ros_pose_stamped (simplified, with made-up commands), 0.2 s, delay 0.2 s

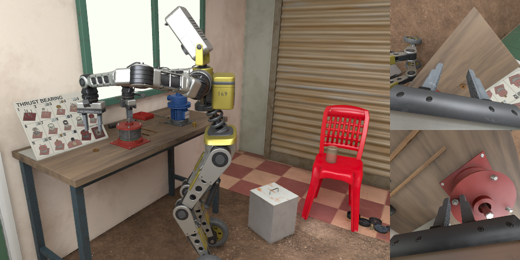R 454 -41 117, 0 0 -100, -61 79 0, 20. L 498 331 180, 0 0 -100, 100 -1 0, 51. Base. Camera -91 1579 591, 10 -95 -31, -99 -11 0
right_pose: {position: {x: 0.4540, y: -0.0412, z: 0.1168}, orientation: {x: 0.324, y: -0.946, z: -0.002, w: 0.000}}
right_gripper: {position: 0.0203}
left_pose: {position: {x: 0.4981, y: 0.3306, z: 0.1802}, orientation: {x: 0.710, y: 0.704, z: 0.000, w: 0.001}}
left_gripper: {position: 0.0513}
base: {forward: 0.0000, left: 0.0000, turn_left: 0.000}

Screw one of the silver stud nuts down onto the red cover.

right_pose: {position: {x: 0.4536, y: -0.0406, z: 0.1171}, orientation: {x: -0.107, y: -0.994, z: -0.002, w: -0.001}}
right_gripper: {position: 0.0093}
